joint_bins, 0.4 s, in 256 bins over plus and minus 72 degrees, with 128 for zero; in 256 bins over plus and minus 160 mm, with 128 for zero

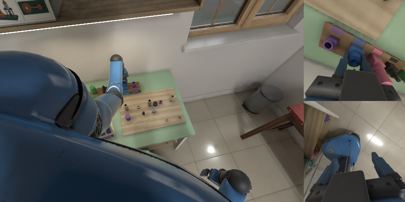R joints 7 -33 136 0 -103 -2, 230 -236 131, 0 0 -100, -8 -100 0, 94. L joints 36 34 56 0 -90 -158, 524 540 102, 0 0 -100, -85 52 0, 35. Torso joints 731. Base. Head 30 59. Camera 88 33 891, 44 26 -86, 50 -87 0

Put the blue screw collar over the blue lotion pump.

128 128 128 128 128 128 255 128 128 128 128 128 114 136 128 128 128 128 128 128
